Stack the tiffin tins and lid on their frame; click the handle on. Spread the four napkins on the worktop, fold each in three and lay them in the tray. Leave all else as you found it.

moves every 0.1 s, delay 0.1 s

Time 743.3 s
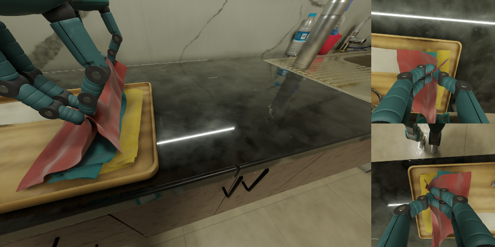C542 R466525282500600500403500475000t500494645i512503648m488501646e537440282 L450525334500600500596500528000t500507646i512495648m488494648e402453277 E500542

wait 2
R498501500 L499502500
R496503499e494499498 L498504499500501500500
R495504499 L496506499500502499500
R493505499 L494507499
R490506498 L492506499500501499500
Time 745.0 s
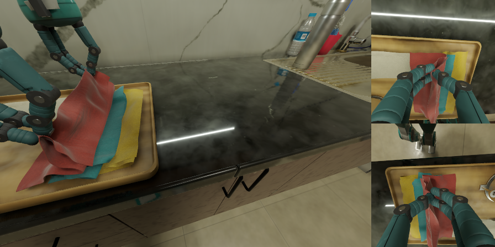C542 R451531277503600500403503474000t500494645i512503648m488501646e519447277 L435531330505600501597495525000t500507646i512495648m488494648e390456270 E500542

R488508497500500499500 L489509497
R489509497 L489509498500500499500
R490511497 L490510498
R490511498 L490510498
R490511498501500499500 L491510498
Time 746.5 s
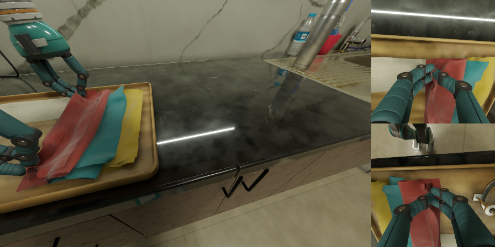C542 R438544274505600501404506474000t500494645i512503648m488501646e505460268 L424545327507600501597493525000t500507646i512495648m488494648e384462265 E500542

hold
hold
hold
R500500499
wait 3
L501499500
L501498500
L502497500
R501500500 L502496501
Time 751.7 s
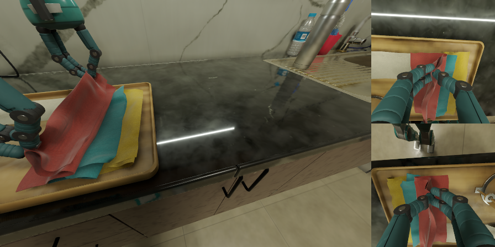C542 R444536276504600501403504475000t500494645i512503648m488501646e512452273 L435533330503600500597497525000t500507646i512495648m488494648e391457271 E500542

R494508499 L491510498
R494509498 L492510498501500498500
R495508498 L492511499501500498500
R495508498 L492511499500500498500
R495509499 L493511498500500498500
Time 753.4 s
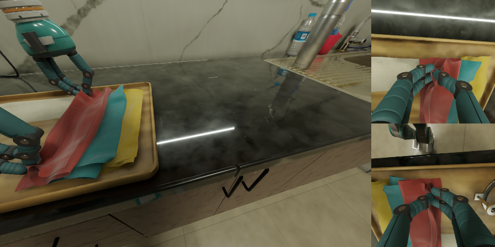C542 R439544274505600501403505475000t500494645i512504647m488501645e505459269 L427544328508600502596492526000t500507646i512495648m488494647e385462266 E500542

R497500499t500486501i500515500m500516501 L494500499500501501500t500516501i500484500m500485500
R497500499500500501500t500492501i500509501m500509501 L495500499500501502500t500509501i500491501m500491501
R497500498500500501500i500503500m500503500 L494500499t500503500m500497500
R497499499500500502500 L494500498500500501500
R497499499t500501500m500499500 L494500498i500501500
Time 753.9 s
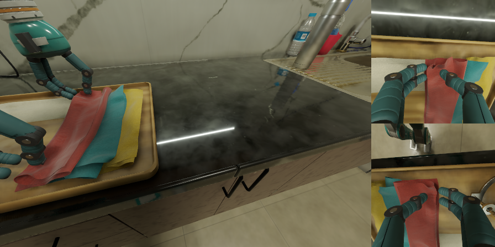C542 R437544274503600501403503475022t500480645i512519647m488519646e505459269 L424544328506600502597493525025t500522646i512479647m488480646e384462265 E500542

R497499500499500502500 L494499499499500502500
L495499499
R499500500 L497500499
R499500499
hold
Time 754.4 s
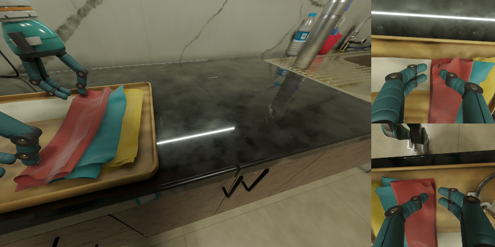C542 R436544274500600500403500475020t500481646i512518646m488518646e506460269 L421544327504600501597496525024t500521645i512480647m488480646e383461264 E500542

hold
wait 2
R500497500 L500496500500500501500
R500492500 L500492500
R501488500 L500488500500499502500
R501485500 L500486499499499503500
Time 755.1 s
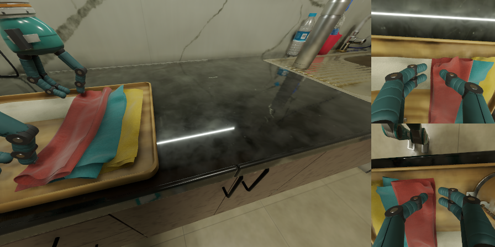C542 R436542274500600500403500475020t500481646i512518646m488518646e506459269 L421542327503600501597496525024t500521645i512480647m488480646e383460264 E500542

R503481501500499500500 L501482500e503487501
R505478502 L502478501500500502500
R506476502 L503476501
R507478502e509482503 L504477500
R507481501 L503480500
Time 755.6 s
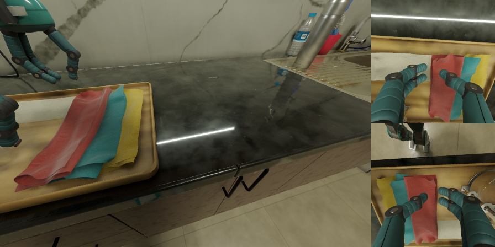C542 R438532274500600500403500474020t500481646i512518646m488518646e509452271 L422532327499600501597500526024t500521645i512480647m488480646e385454264 E500542

R505484501500500500500 L502484501
R504487501 L502488501
R503492501 L502491500
R501496501
L500499500
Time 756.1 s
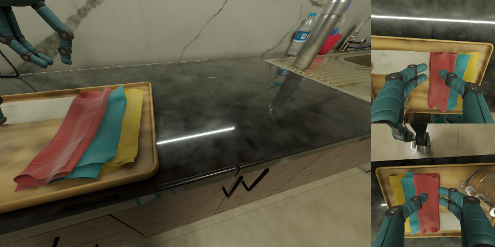C542 R440524275500600500403500474020t500481646i512518646m488518646e513446272 L423524327500600501597500526024t500521645i512480647m488480646e385451264 E500542

hold
hold
R505497501t500496500i500504500m500504500 L501498500t500504500i500495500m500495500
R510494502500498500500t500487500i500513500m500513500 L501495499500499500500t500513500i500487500m500487500
R515491504500497500500t500479500i500521500m500521500 L502492498500498500500t500520500i500479500m500479500
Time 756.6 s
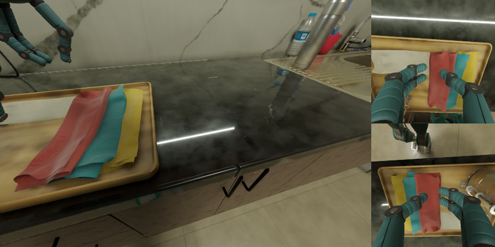C542 R441523275500600500403500474021t500480646i512519646m488518646e514445273 L423523327500600500597500526026t500522645i512479647m488479646e385451264 E500542

R519489506500496500500t500475500i500526500m500526500 L502489497500498500500t500525500i500474500m500474500
R525486508500495500500t500473500i500527500m500528500 L503486496499497500500t500527500i500472500m500472500
R529483509500495500500t500473500i500528500m500528500e529484509 L504484496499496500500t500528500i500472499m500472500
R531482509500495499500t500472500i500528500m500528500e530483507 L505483496500496500500t500526500i500473499m500477500
R531482508500494499500t500483500i500520499m500520499e530486507 L504483496500497500500t500517500m500482500
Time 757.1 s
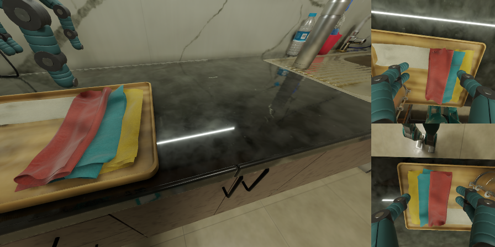C542 R453516279499600500406499467091t500445646i512553647m488554647e526439278 L425516326500600500595500531096t500557646i512444647m488444647e385448263 E500542

R532484508499494499500t500489499i500511499e532489507 L503484496500497500500t500509499
R533486508499494500500e533490505 L503483496500496500500
R534489506500494500500 L504482495500496500500
R535493504500495499500 L504484495499496500500
R536495503499495499500 L504487495499496500500
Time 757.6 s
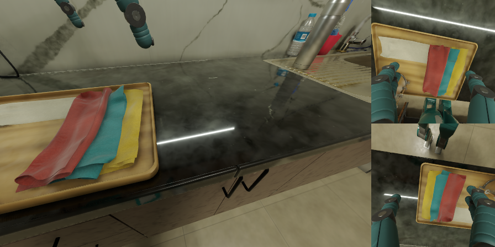C542 R473507283499600500411500455126t500425646i512574646m488573647e544432281 L427506323500600500592500538126t500575645i512426646m488426647e385444261 E500542

R536494504500494500500 L505486494500495500500
R536495504500495500500e535494499 L505487493500495500500
R536495503500495499500 L505488493500495500500
R536494503500495499500 L504490492500494500500
R536494504500495500500 L504490492500494500500
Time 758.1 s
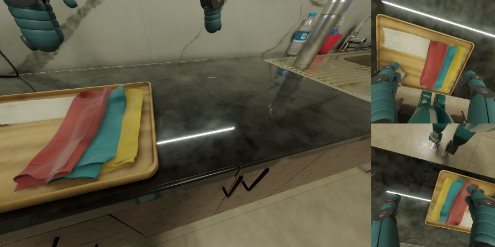C542 R493504285500600501416500446126t500425646i512574646m488573647e564430281 L430498320500600500588500547126t500575645i512426646m488426647e385441260 E500542

R537495504499494500500 L505491491500494500500
R537495504499494499500e534498490 L506492491500494500500
R536495503500495499500 L506492491499494500500
R535496502500496499500 L505491491499494500500
R536498500500497500500 L505491491500494500500
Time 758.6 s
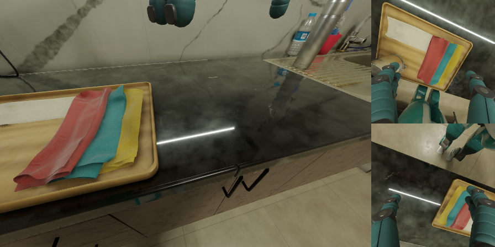C542 R512501287500600500421500438126t500425646i512574646m488573647e585430277 L432494315500600500583500556126t500575645i512426646m488426647e384438258 E500542

R537499499500497500500 L505492491500494500500
R537499499500497499500 L505492491500494500500
R537499498500498499500e531501479 L505491491500494500500
R537500498500498500500e531501476 L505491491500494500500
R537500498499498500500 L505492491500494500500
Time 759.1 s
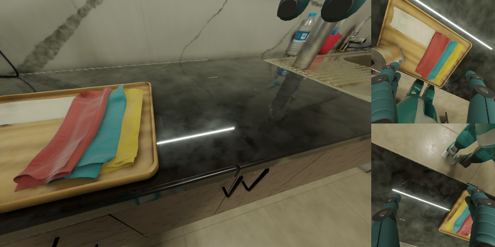C542 R534500287500600501425500434126t500425646i512574646m488573647e604432267 L436489310500600500575500566126t500575645i512426646m488426647e384435256 E500542

R537501498499498499500 L506492491499494500500
R536500498500498499500 L506492492499494500500
R531500498500498500500 L504493493500495500500
R526500498500498500500 L503494494500496500500
R519500499 L502495495500496500500
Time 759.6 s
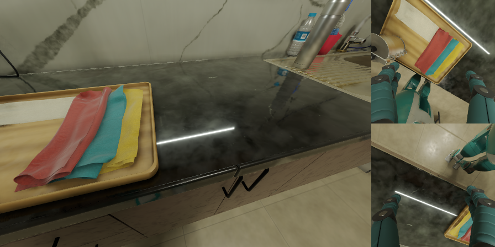C542 R553501286499600500428500431126t500425646i512574646m488573647e619435253 L438484305500600500567500574126t500575645i512426646m488426647e384433255 E500542

R513500500 L502497497
R507500500
hold
L500500500
hold
hold
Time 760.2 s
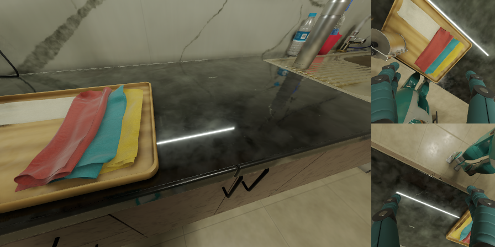C542 R558501285500600500428500430126t500425646i512574646m488573647e623436248 L439483304500600500565500576126t500575645i512426646m488426647e384432254 E500542

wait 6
R500500502 L500499501
hold
hold
hold
E508498
E532495
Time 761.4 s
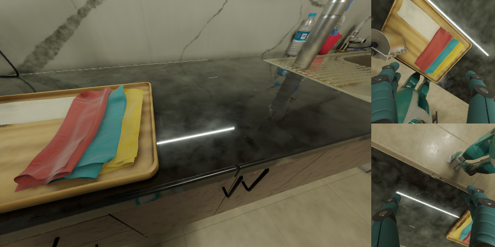C542 R558501286500600500428500430126t500425646i512574646m488573647e623436249 L439483305500600500565500576126t500575645i512426646m488426647e384432255 E500542

E565490
E597485
E617482
E622481
E610483
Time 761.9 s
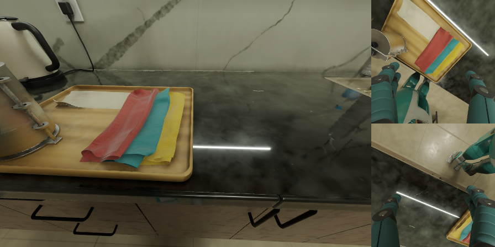C539 R573499267500600500411500454126t500425646i512574646m488573647e624434213 L464481319500600500584500554126t500575645i512426646m488426647e397431287 E521539

E581487
E546493
hold
hold
hold
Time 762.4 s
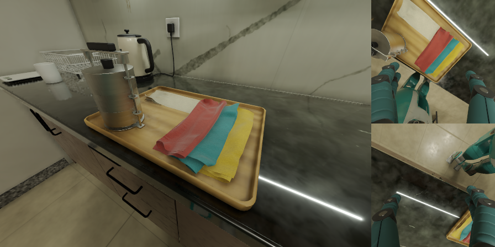C535 R582501228500600500400500500126t500425646i512574646m488573647e603436157 L511483325500600500600500509126t500575645i512426646m488426647e436432327 E545535

hold
hold
hold
hold
hold
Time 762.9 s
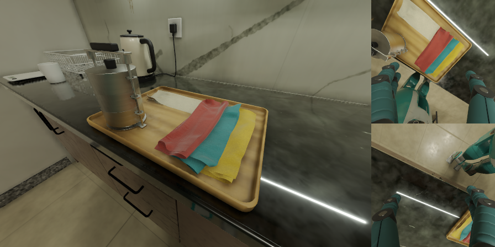C535 R582501227500600500400500502126t500425646i512574646m488573647e602436155 L512483325500600500600500507126t500575645i512426646m488426647e438432328 E545535

hold
hold
hold
hold
hold
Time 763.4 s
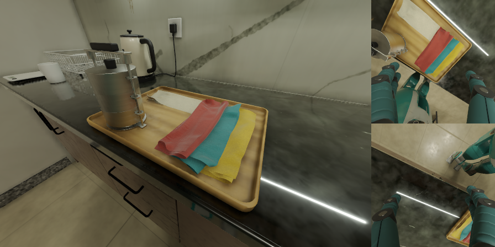C535 R582501227500600500400500502126t500425646i512574646m488573647e602436155 L512483325500600500600500507126t500575645i512426646m488426647e438432328 E545535

done
